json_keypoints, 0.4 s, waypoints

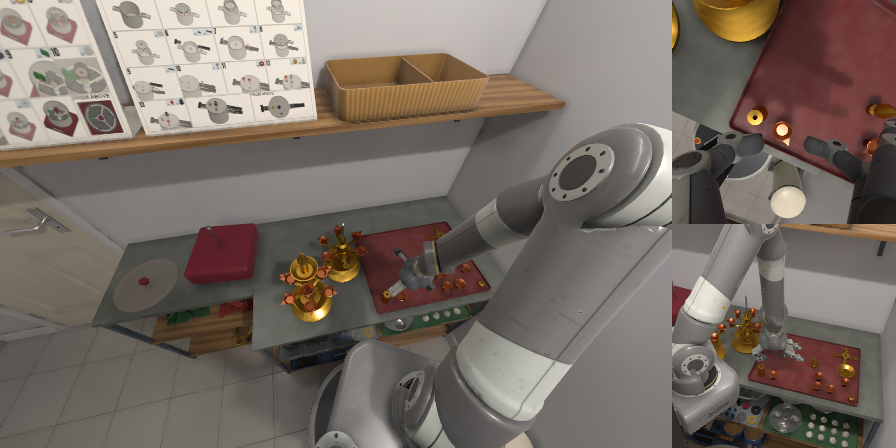R 435 51 120, 15 13 -98, 80 -60 4, 47, tips 0 -36 158, 30 125 157, 0 34 160, -30 123 158. Base. Head 18 50. Camera 13 180 908, 61 19 -77, 30 -95 0
{"arm": {"points": [416.6, 35.0, 237.9, 407.7, 70.9, 118.9, 461.6, 30.6, 121.8], "thumb": [0.0, -36.2, 157.9], "index": [30.3, 124.6, 157.1], "middle": [0.0, 34.5, 160.4], "ring": [-30.3, 123.5, 158.1]}, "base": [0.0, 0.0, 0.000], "head": [0.308, 0.881]}

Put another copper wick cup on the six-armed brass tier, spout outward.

{"arm": {"points": [409.0, 18.0, 168.3, 401.6, 55.2, 49.5, 456.0, 15.0, 52.8], "thumb": [0.0, -36.3, 158.0], "index": [30.3, 124.0, 157.6], "middle": [0.0, 34.5, 160.3], "ring": [-30.3, 125.0, 156.7]}, "base": [-0.2, 0.0, 0.000]}
